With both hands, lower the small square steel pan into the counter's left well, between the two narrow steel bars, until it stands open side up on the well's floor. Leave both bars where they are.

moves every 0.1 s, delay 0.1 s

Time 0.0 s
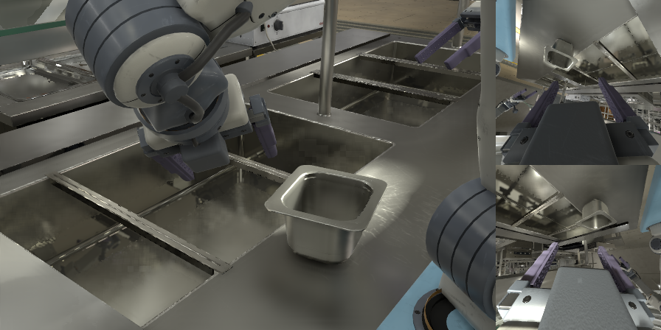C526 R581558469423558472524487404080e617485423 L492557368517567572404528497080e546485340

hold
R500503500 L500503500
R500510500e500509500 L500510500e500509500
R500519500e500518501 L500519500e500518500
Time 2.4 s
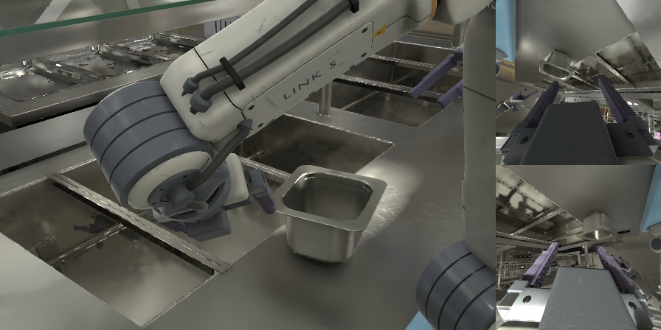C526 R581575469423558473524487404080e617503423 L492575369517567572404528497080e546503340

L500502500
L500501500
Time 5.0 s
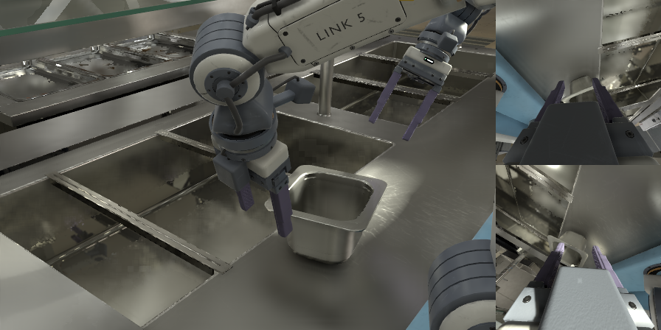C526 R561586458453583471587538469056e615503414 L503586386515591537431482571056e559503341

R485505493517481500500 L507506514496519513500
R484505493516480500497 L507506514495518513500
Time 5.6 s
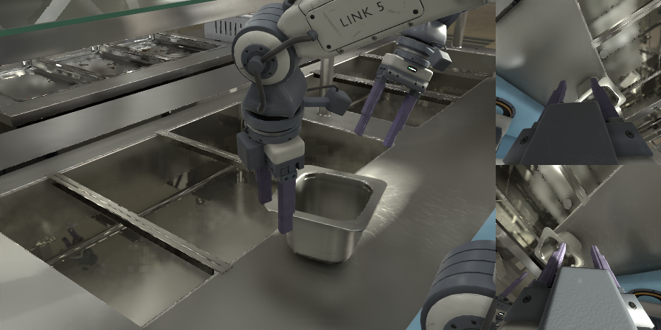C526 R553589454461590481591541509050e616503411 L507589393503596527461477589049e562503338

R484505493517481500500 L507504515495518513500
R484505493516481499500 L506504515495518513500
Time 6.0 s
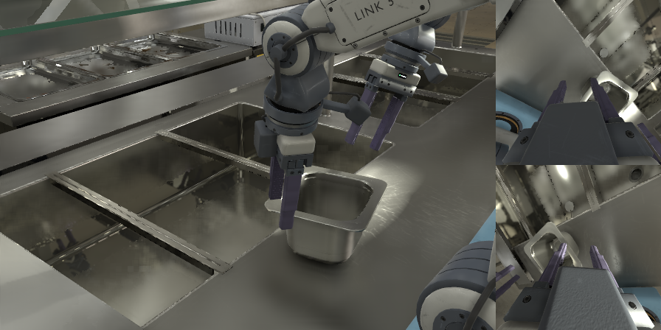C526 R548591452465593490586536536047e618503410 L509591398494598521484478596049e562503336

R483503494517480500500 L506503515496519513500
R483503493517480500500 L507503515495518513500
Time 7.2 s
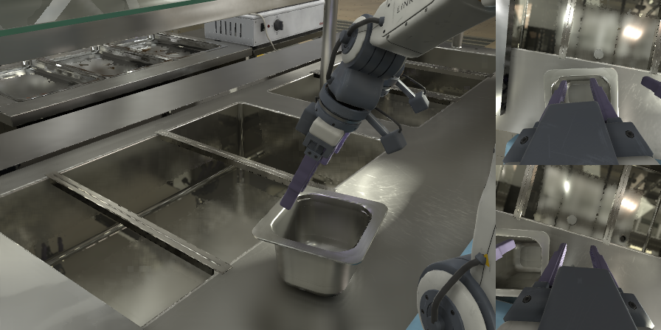C526 R533593447464592518548501588047e617503412 L514593412465592518544499590046e557503337

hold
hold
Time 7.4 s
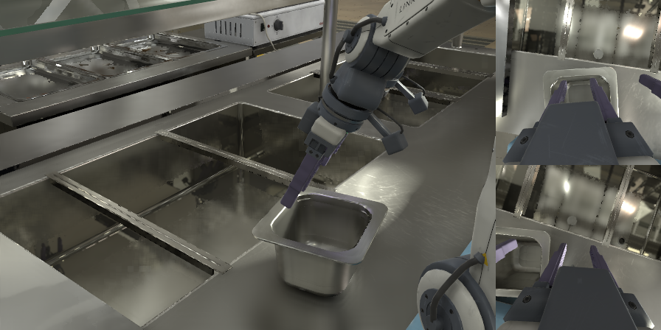C526 R532593446464591519546500589047e617503412 L514593412464591518545500589046e557503337

hold
R499500496 L499500496
R498500492500500499500 L498500492500500499500
R497500484499500497500 L496500484499501497500
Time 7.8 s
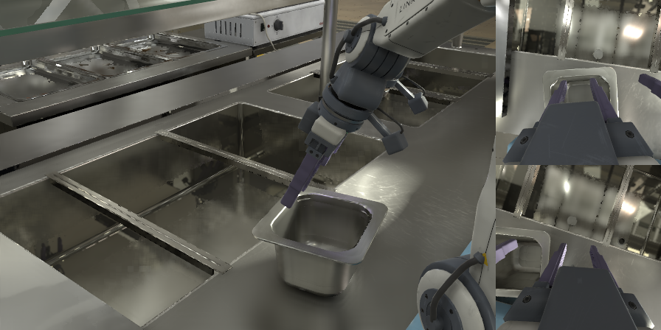C526 R532593446464591519546500589047e617503412 L514593412464591518545500589046e557503337

R495500476498500496500 L495500476498501496500
R493502466497500495500 L493502466497500495500
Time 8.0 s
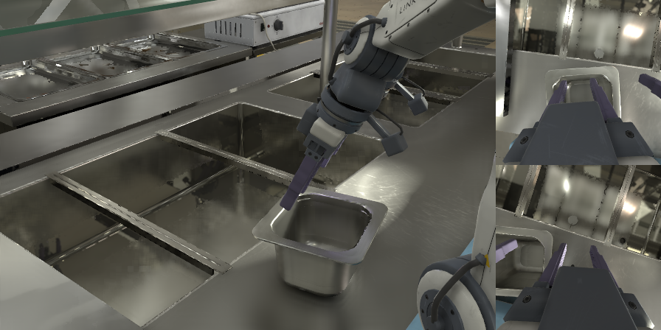C526 R532593444465592518546500589047e617503412 L514593410465592518546500589046e558503336

R492505458497500494500 L492505458496500494500
R493514458497500494500 L493514458497500493500
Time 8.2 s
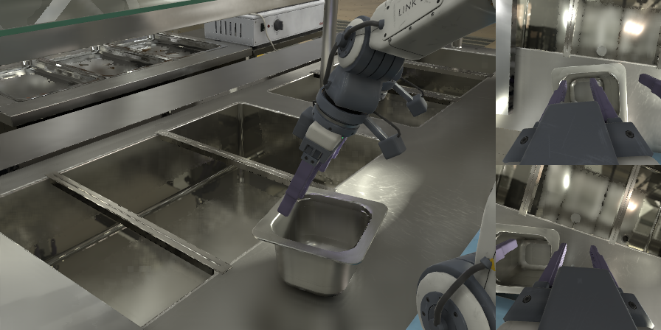C526 R531593441467593517546500589047e616503413 L513593407467593518546500589046e560503333

R496523463497500494500 L496523463497500494500
R500529475 L500529475
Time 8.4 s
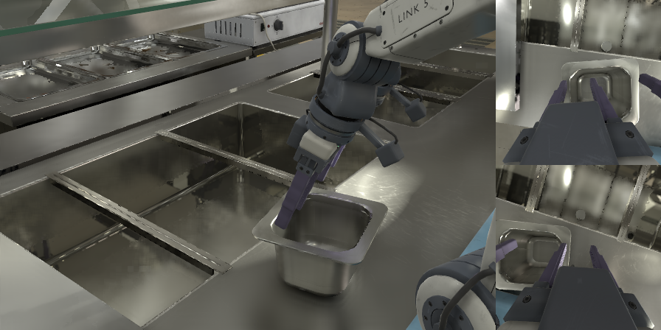C526 R529595433471594516546500589047e613503413 L511595398471594515546500589046e562504330

R502530486 L502530486
R503525493 L503525494
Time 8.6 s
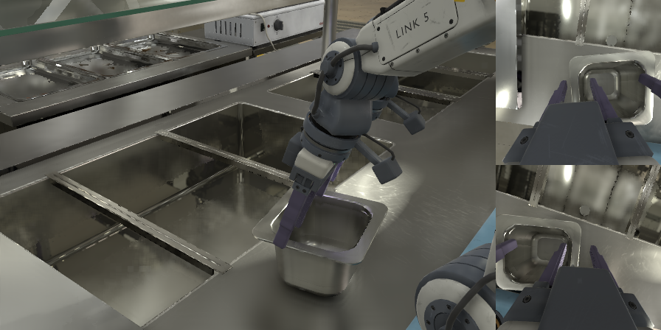C526 R529599428474595515546499589047e610503413 L511599393474595514546499589046e564504330

R502518497 L502518497
R502511498 L502510499
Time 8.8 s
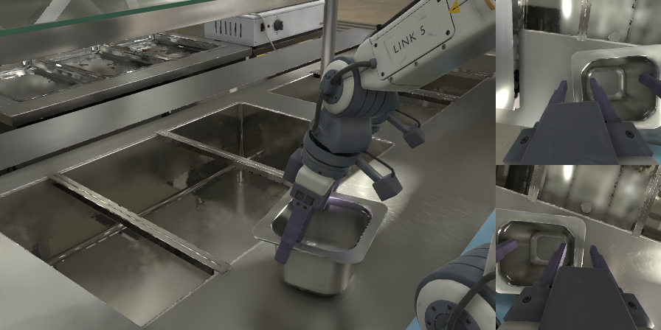C526 R529604426474596514546499589047e607503413 L512604392474596514546500589046e563504332

hold
hold
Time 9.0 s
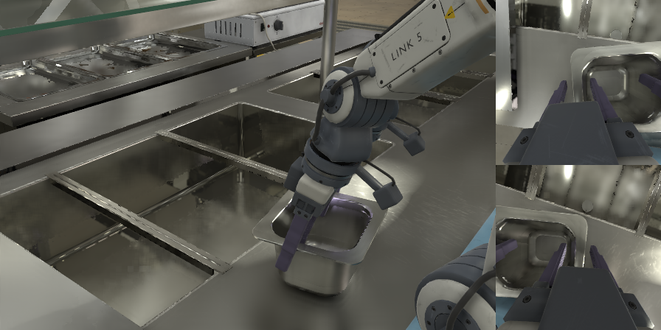C526 R530606426474596514546500589047e606503413 L512606392474596514546500589046e562503333

R500500500500500500460 L500501500500500500460
R500500500500500500460 L500500500500500500460
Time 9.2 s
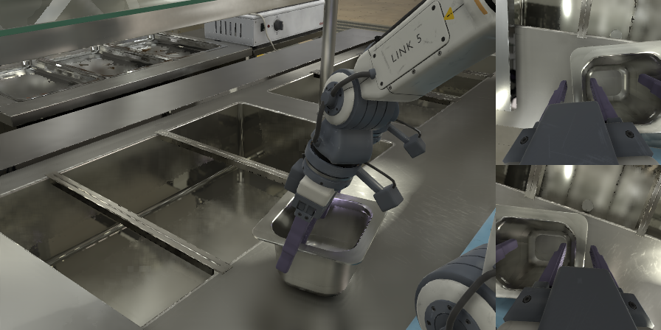C526 R530606426474596514546500589047e606503413 L512606392474596514546500589046e562503333

R500500500500500500464 L500500500500500500472
hold
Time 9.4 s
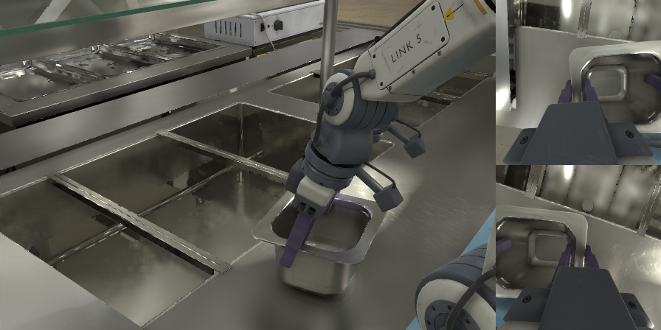C526 R530606426474596514546500589023e606503413 L512606392474596514546499589022e562503333

hold
L500500499499500500500
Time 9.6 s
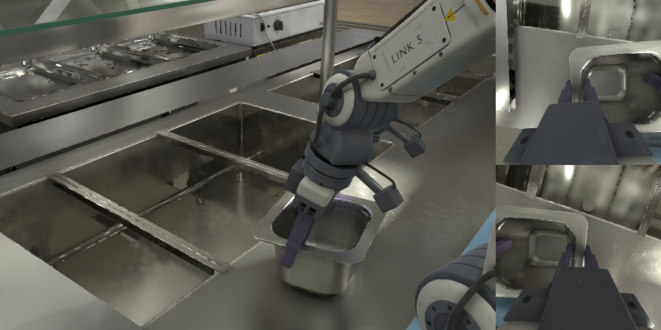C526 R530606426474596513546501589022e606503414 L512606392474596515546499589022e562503333

hold
hold
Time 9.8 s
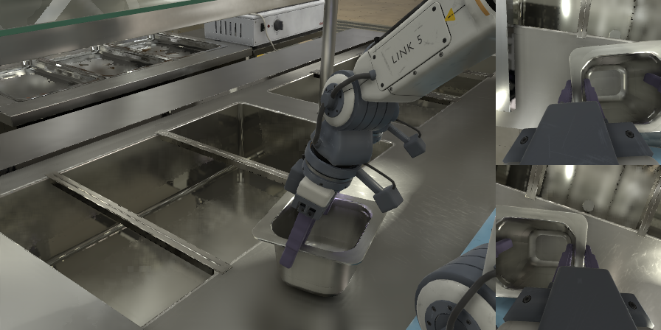C526 R530606426473596513546501589022e606503414 L512606392474596515546499589022e562503333

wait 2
R499496503 L498497501
R498493506 L496493504
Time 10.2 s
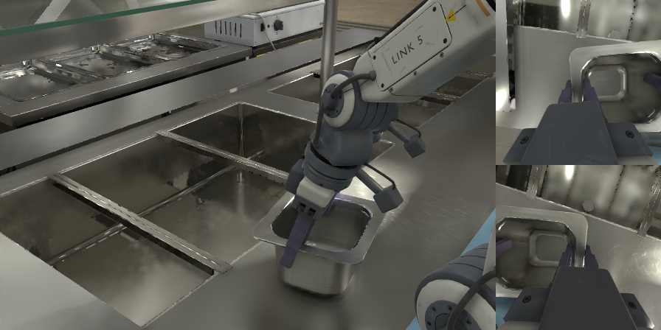C526 R530606426473596513546501589022e606503414 L512606392474596515546498589022e562503332

R494489514 L492490513
R490489522501501499500 L487489521498501501500
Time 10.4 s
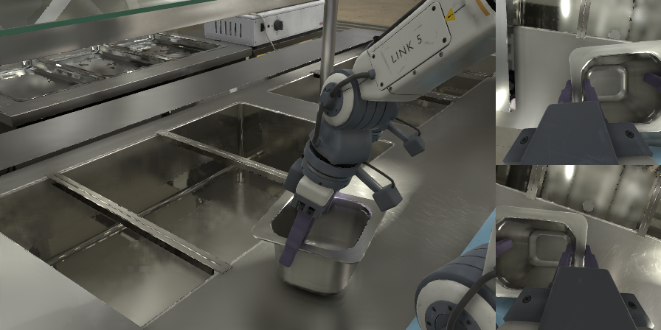C526 R529606426474596513546501589022e607503414 L512606392475596515546498589022e562503333

R484492532501503499500 L480492533498503501500
R481495541501505499500 L473495543498505501500
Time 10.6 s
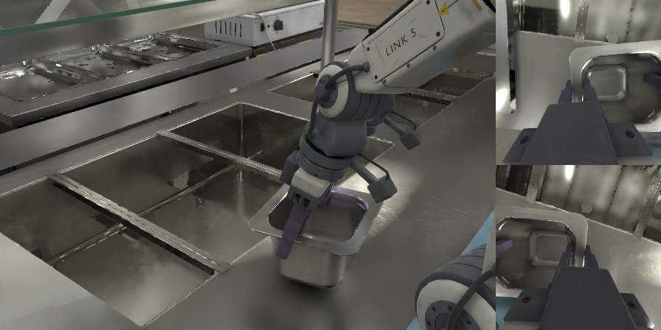C526 R528604428473596513546501589022e606503414 L511604394475596515546498589022e561503334

R478497547502508499500 L468498550499508501500
R478498550502509499500 L465499555499510501500
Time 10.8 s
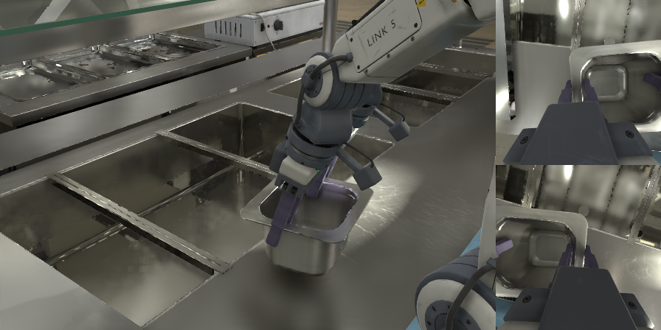C526 R525603435474596513549502587022e603504415 L507603401475596515549499587022e557503340

R477498551502511500500 L464500557499511501500
R477499551502511500500 L464500558499511501500
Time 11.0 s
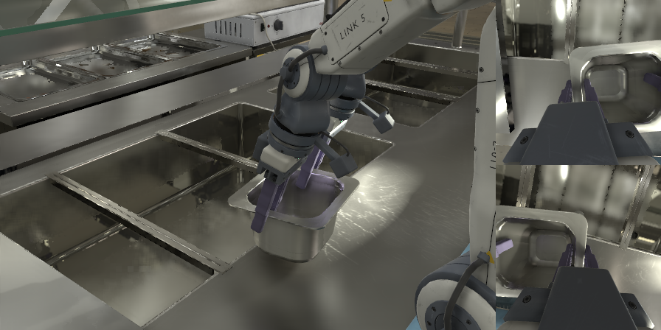C526 R521603443475596514553501585022e599504417 L501603410476596517553498585022e552503348

R477499550502510500500 L465499557499510502500
R478499548502509499500 L467499554499508502500
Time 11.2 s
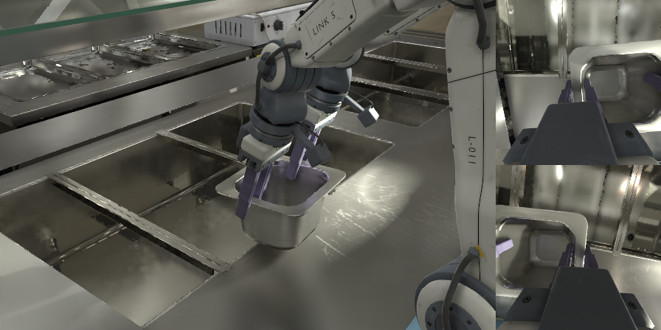C526 R518603451476596515558502581022e594506420 L496603420478596518558498581022e546504356

R480499543502507499500 L472500547499506502500
R482499537 L476500539499504501500
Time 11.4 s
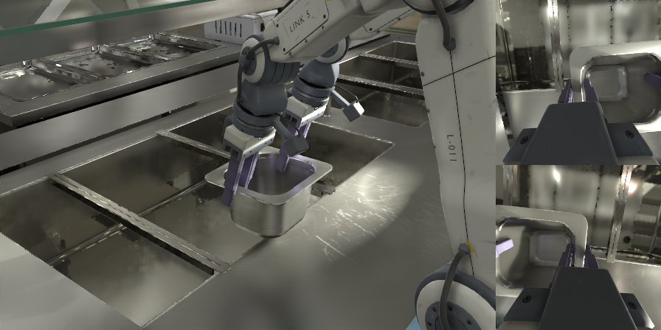C526 R515603457476596516561502579022e589507423 L491602427478596519562498579022e541507363

R486499528 L483500528
R490499519 L488500519
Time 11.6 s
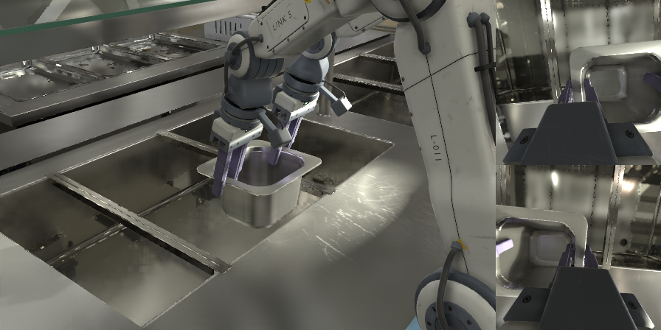C526 R511603465477596518565502576022e586509426 L486603436479596520565498576022e537509369

R495499511 L493499511
hold
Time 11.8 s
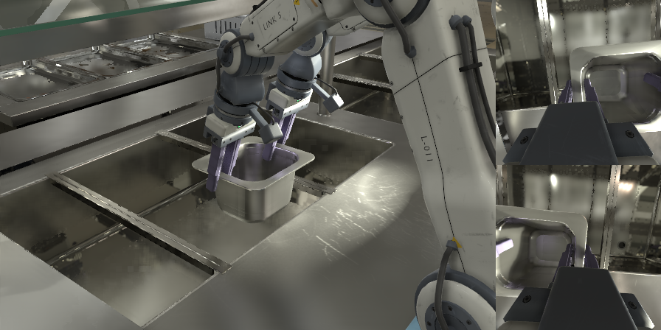C526 R509603469477596518565501576022e584510428 L484603440479596520565498576022e535511372

hold
R500499501
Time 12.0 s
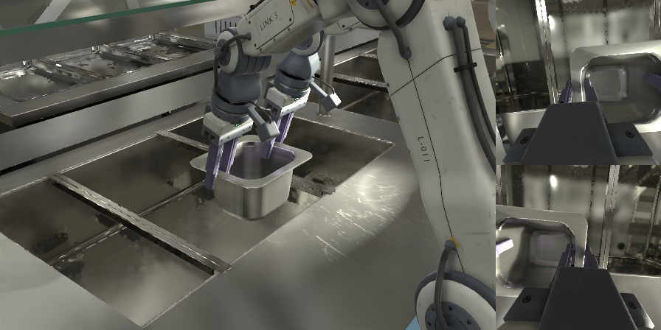C526 R508603470477596518565501576022e583511429 L483603441479596521566498575022e535511373

hold
hold
hold
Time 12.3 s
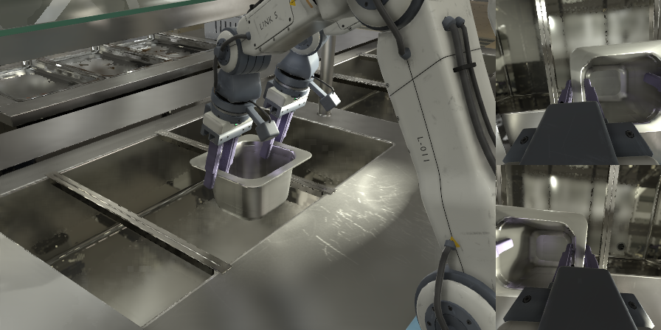C526 R508602470477596518565501576022e583511429 L483602441479596521566498575022e534511373

R499502502 L497502501
R496505505 L494505504
R490511509 L489511508
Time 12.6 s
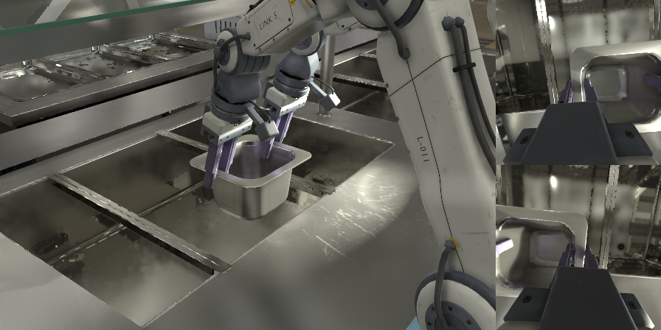C526 R508603470477596518565501576022e583511429 L483603441479596521566498575022e534511373

R485517513 L484517512
R479525518 L478525517
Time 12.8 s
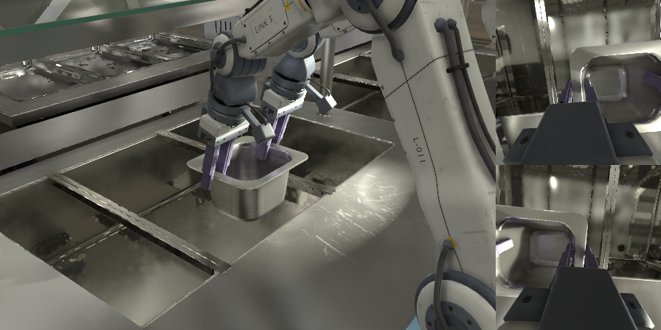C526 R506605472477596518565502576022e581512430 L481605443479596521566498575022e533512374

R475532522 L474532521498500502500
R471541525 L470541524
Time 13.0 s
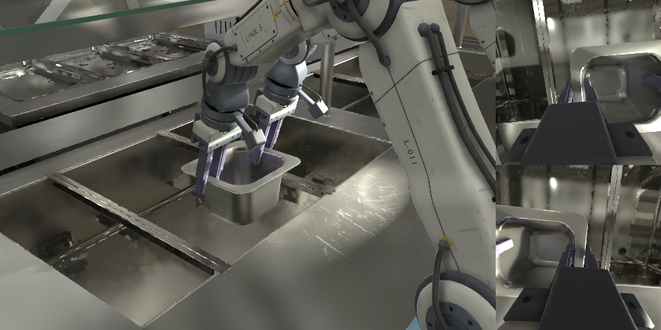C526 R503609475477596518565501576022e577514432 L478609446480596520566498575022e530515378

R470548526 L469548525498500503500
R471554525502500499500 L470555524
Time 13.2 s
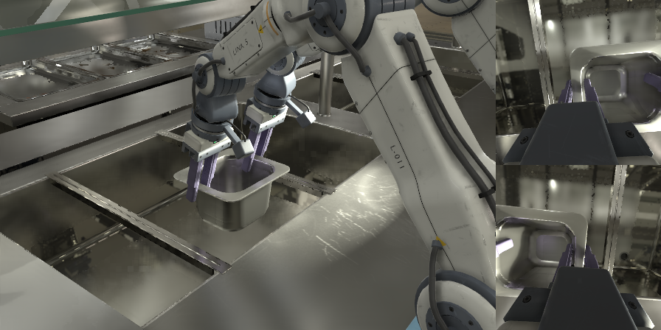C526 R498615479477596518565502576022e572519436 L473615450479596520566498575022e526519383

R473558523 L472558522
R477561520 L476561519
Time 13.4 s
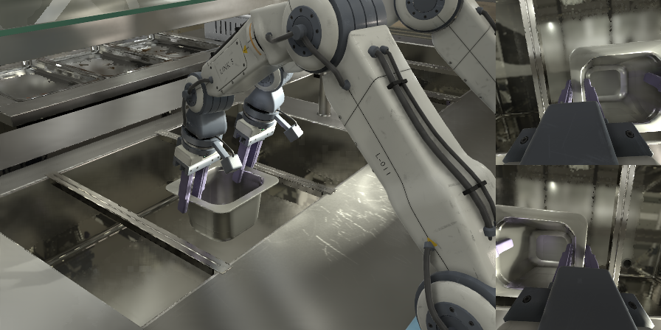C526 R493624483477596518565502576022e565525440 L468624454479596520566498575022e521526388

R480562517 L479562516
R485559513 L484560512
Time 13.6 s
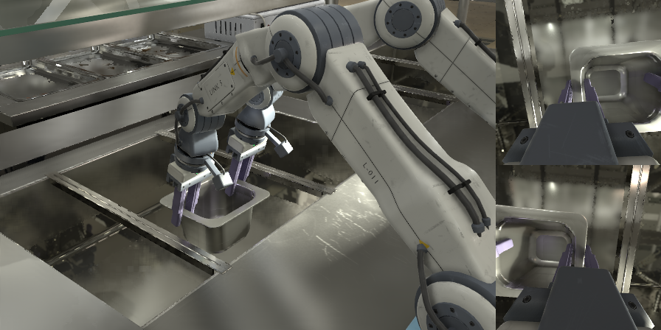C526 R489634486477596518566502576022e560532444 L464634457479596520566498575022e517533393

R489555510 L489555509
R494546506 L493547505
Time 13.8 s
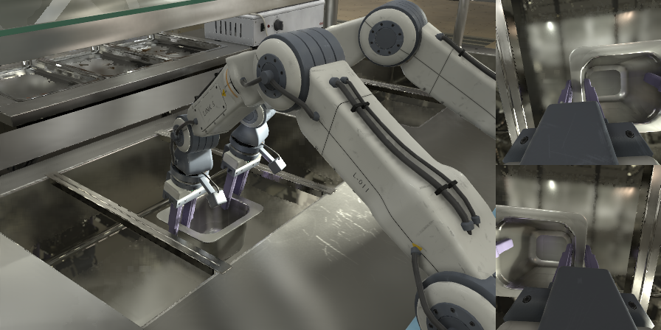C526 R487644488477596518566502576022e555539447 L462644459479596520566499575022e513540397

R496538504 L496538503
R498528502 L497528501
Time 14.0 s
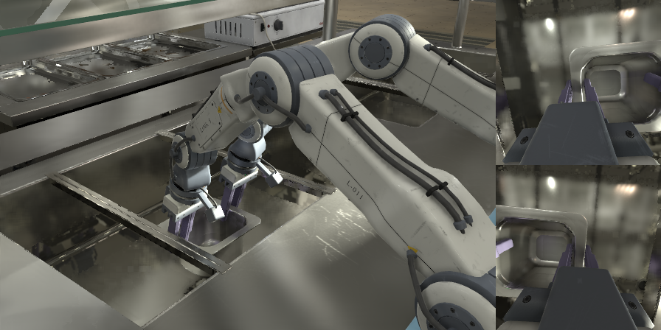C526 R486652489477596518566502576022e552545449 L461651460479596520566499575022e511546400

R499520501 L498521500497500502500
R500514501 L499515500
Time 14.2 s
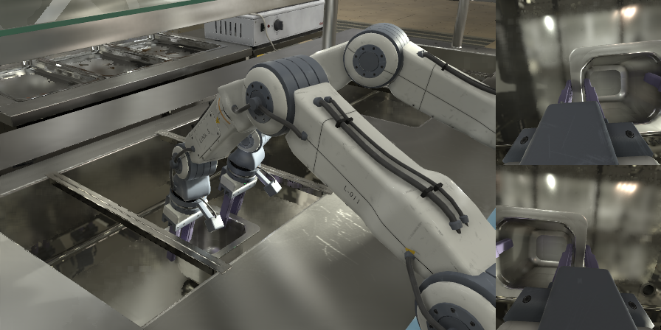C526 R485656489477596518565502576022e551549450 L460656461478595520566499575022e510550401

R500511500 L500512500
hold
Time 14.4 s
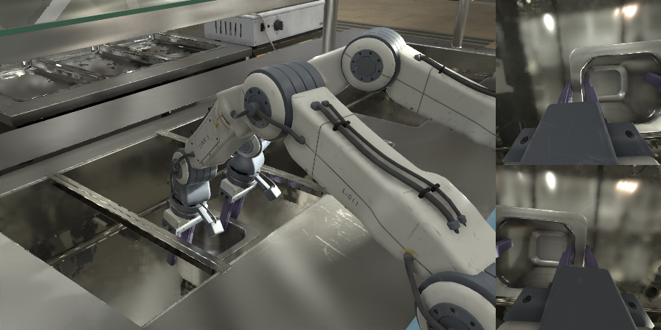C526 R485659489477596518566502576022e550551450 L460658461478596520566499575022e509552402

R501503500 L500504499
hold
hold
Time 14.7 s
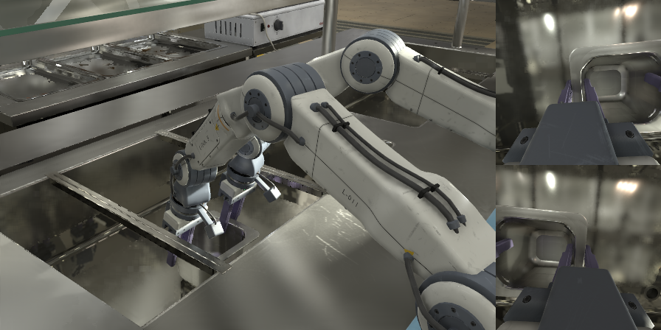C526 R485659490476596518565502576022e550552450 L460659461478595520566499575022e509552402

R501504500502500498522 L500505499499500500522
hold
hold
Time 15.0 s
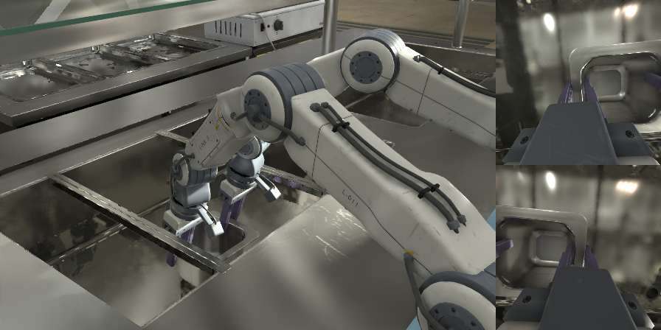C526 R485659490477596518565502576030e550552450 L460659461478595520566499575023e509552402

hold
R501497500500500500500 L501496499
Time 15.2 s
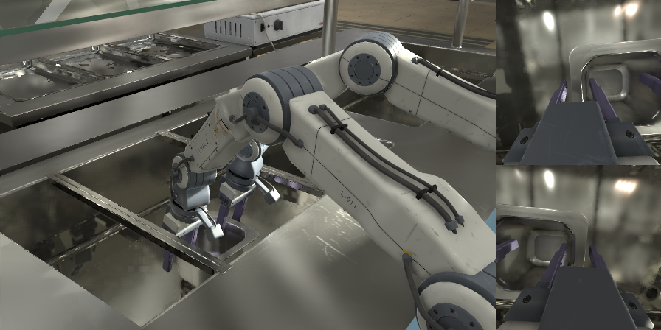C526 R485660490478596519565500576044e549552450 L460660461478596520566499575044e509553403

R502493499 L502492499
R504484497 L504484497
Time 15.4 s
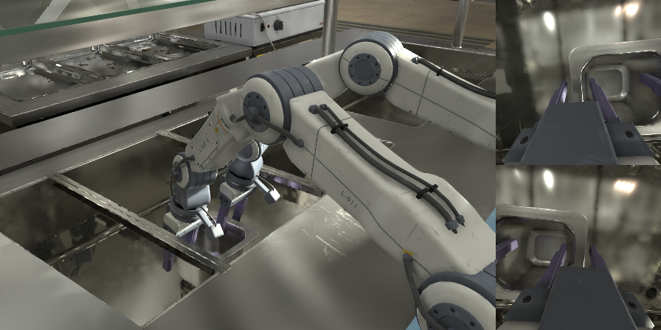C526 R485660490478596519565500576044e549552450 L460660461478596519566500575044e509553403

R506475495 L505475495501500501500
R508463492501500501500 L508463492
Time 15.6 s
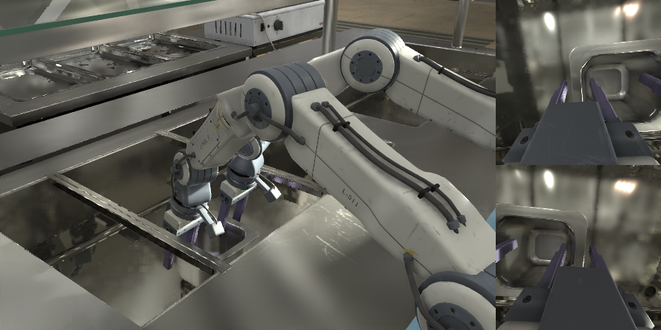C526 R486658489478596519565500576044e550551449 L461658460478596519566500575044e510552402

R512453489502500502500 L512453489502500502500
R516446486503500503500 L516446486502500503500
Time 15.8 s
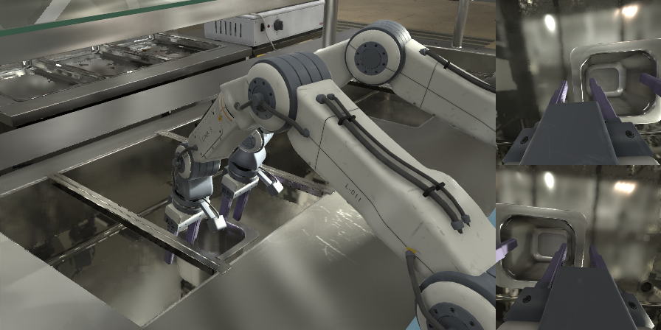C526 R487655489478596519565500576044e552546448 L461655460478595520566500575044e511547401

R520443484504500504500 L520443483503500504500
R523443481504500504500 L523443481503500504500
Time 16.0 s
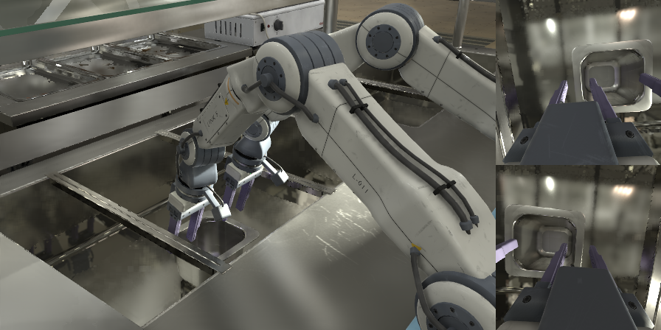C526 R489645486476595521565500576044e555539445 L464645457476595521566500575044e514539397

R526444478504500505500 L526444478504500504500
R528447475503500504500 L528447476504500504500
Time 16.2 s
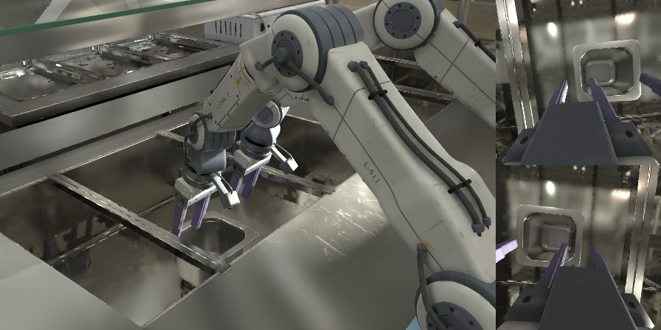C526 R492638484474594523565500576044e561530442 L466638455474594523566500575044e519531393

R531450473503500504500 L531450473503500504500
R531456474503500503500 L531456473503500503500
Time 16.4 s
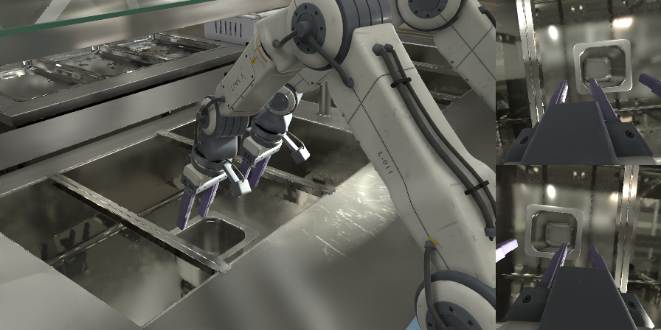C526 R497626480471592525565500576044e567523437 L472626451471592525566500575044e524523387

R530464475 L529464475502500502500
R525473479501500501500 L524473479
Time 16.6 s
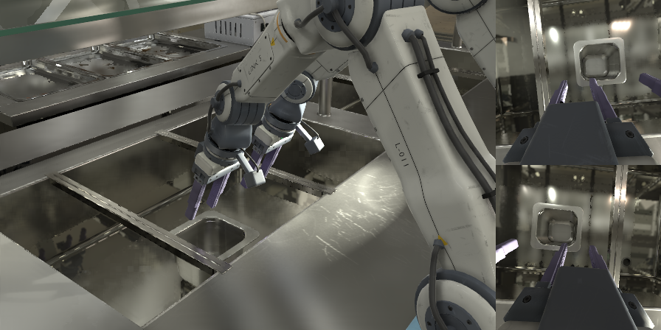C526 R500621476469591526565500576044e574516433 L475621447470591527566500575044e529517380

R519482485 L519482484500500501500
R512489490 L512489489
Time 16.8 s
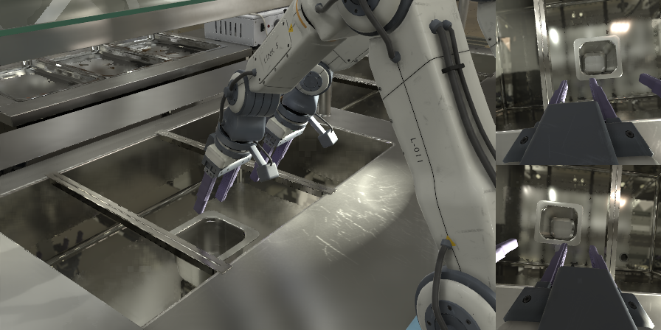C526 R506614471468591528565500576044e580512429 L481614443469591528566499575044e534513375

R507494494 L507494494
hold
